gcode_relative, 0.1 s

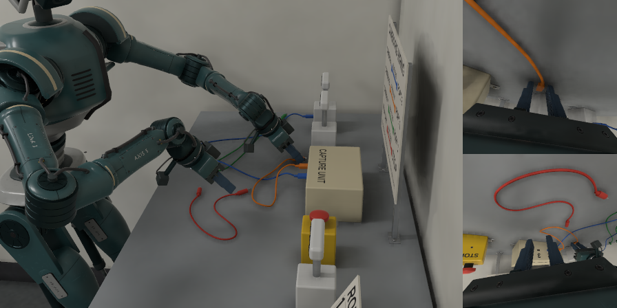R 463 -113 948, 49 39 -78, -64 76 -2, 26. L 605 218 866, 57 24 -79, -38 93 1, 26. Base. Camera 704 -1265 1587, -17 89 -43, 98 17 -5

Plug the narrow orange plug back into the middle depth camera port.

T2 G91 G1 X-1.0 Y0.6 Z0.0 A0.0 B0.0 C0.0 S0.0
